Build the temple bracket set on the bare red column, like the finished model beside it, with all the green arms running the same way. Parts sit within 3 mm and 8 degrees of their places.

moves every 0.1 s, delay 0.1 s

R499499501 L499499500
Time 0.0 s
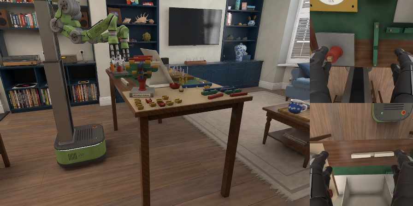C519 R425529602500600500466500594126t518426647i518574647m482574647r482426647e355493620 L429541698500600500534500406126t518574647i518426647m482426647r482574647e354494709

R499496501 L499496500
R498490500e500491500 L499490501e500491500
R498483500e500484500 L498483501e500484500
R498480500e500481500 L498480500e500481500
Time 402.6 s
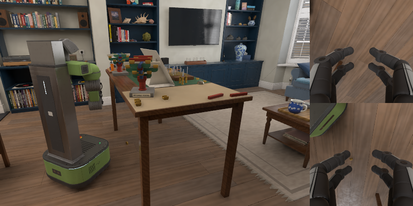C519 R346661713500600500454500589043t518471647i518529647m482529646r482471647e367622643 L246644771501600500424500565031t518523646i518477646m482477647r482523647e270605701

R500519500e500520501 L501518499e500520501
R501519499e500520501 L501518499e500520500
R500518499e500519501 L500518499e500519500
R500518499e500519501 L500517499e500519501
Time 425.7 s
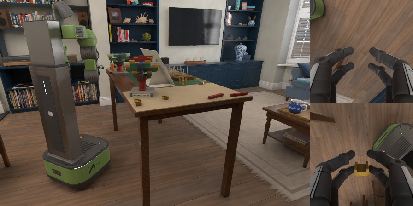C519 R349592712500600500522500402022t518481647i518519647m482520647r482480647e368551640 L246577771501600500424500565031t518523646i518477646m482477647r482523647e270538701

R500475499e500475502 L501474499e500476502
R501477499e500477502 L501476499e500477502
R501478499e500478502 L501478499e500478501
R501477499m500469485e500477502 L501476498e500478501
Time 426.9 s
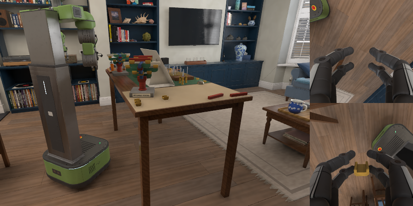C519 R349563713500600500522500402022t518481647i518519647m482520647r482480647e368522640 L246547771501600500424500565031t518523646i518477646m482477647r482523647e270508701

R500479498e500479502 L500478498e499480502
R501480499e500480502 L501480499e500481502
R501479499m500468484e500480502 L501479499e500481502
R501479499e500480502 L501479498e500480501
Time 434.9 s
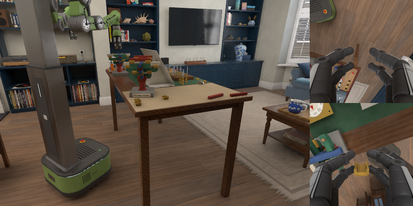C519 R421515675503600501504500400022t518481647i518519647m482520647r482480647e395470603 L284493762501600500436500577031t518523646i518477646m482476647r482523647e294453689

R518521478501500489500
R511531469501500483500
R510538463501500479500
R510540462501500478500
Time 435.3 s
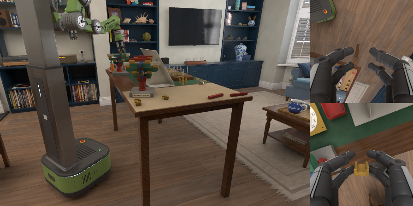C519 R430526665522597501504500400022t518481647i518519647m482520647r482480647e393477594 L284493762501600500436501577031t518523646i518477646m482476647r482523647e294453689

R510539465501500478500
R508534479501500479500r500536481
R506529494501500479500
R504530505501500474500
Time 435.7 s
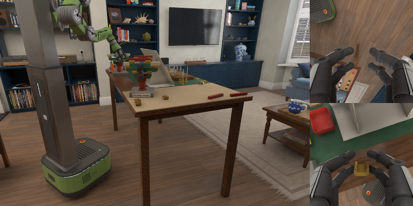C519 R434542653555583501504499400022t518481647i518519647m482520647r482480647e386490576 L284492762501600500436500577031t518523646i518477646m482476647r482523647e295453689

R504534510502500468500
R503537513502500466500
R503538513502499467500
R501539511502499475500
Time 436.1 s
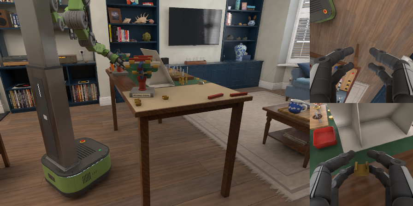C519 R437557659588548501503497400022t518481647i518519647m482520647r482480647e384500586 L284493762501600500436500577031t518523646i518477646m482476647r482523647e295453689

R500540508502499485500
R500534504501499493500
R501525501
R500517499
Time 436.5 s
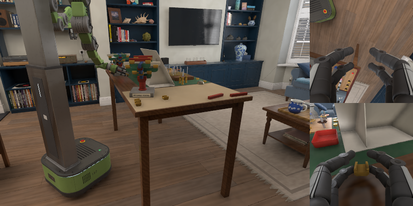C519 R437571662594534502504497400022t518481647i518519647m482520647r482480647e383504598 L284493762501600500436500577031t518523646i518477646m482476647r482523647e295453689

R500512498
R500507498
hold
hold
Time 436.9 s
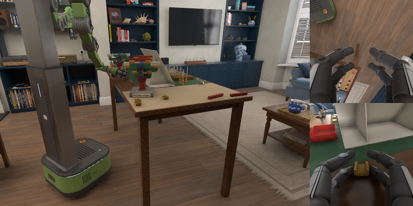C519 R437575662594534503504497400022t518481647i518519647m482520647r482480646e383505600 L284493762501600500436500577031t518523646i518477646m482476647r482523647e295453689

hold
Rt500495500i500505500m500469484r500531483
Rt500490500i500510500m500475486r500525486
Rt500490500i500510500m500477487r500523487
Rm500478488r500521488
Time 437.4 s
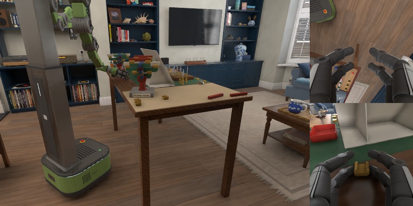C519 R437575662594535503504497400034t518475647i518524647m482520646r482480645e383505600 L284493762501600500436500577031t518523646i518477646m482476647r482523647e295453689

Rm500480490r500519490
Rm500482491r500518491
Rm500483492r500516493
Rm500485494r500515494
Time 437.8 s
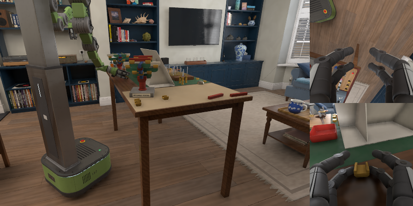C519 R437575662594535503504497400043t518470647i518529647m482520644r482480644e383505600 L284493762501600500436500577031t518523646i518477646m482476647r482523647e295453689

R499496498m500486495r500513495
R497489497501501500500m500488496r500512496
R495484496501501501500m500490497r500510497
R495484496500500504500m500492498r500509498
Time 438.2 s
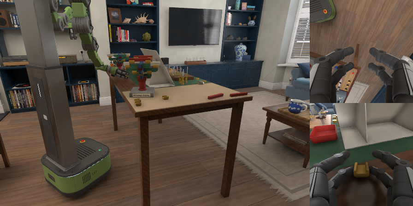C519 R436572661594535502503498400043t518470647i518529647m482520644r482479644e383504597 L284493762501600500436500577031t518523646i518477646m482476647r482523647e295453689

R497486496499500511500m500493498r500507499
R500491497499501520500m500495499r500506499
R502495498499501527500m500496500r500504500
R503497499498500530500m500498500r500503500
